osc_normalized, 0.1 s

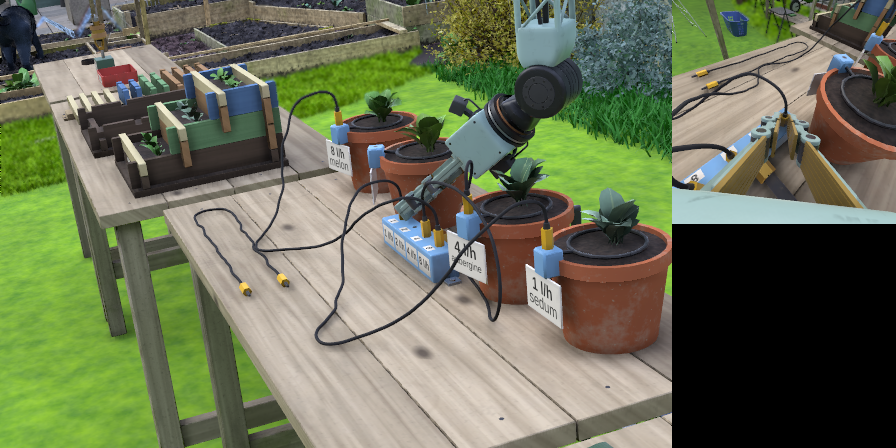R 784 -5 79, 49 -60 -63, -77 -64 0, 13. Base. Camera 1407 1618 686, -27 -90 -34, -94 32 -12

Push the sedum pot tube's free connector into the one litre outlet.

[-0.004, 0.001, -0.003, -0.006, -0.003, 0.002, 0.71, 0.000, 0.000, 0.000]
